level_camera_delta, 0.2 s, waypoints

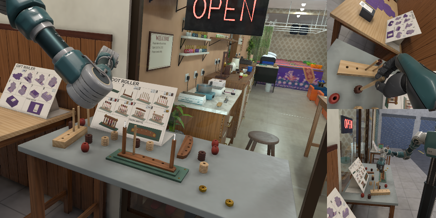R -306 291 1044, 0 100 2, -80 -1 60, 2, tips 15 38 124, 23 55 125, 6 54 125, -10 40 63, -21 39 57. Base. Camera 504, 3 28 96, 100 -9 0

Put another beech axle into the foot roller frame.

R570508491500521500498t500504499i500496499m500497499r500500498l500501498 B500500500
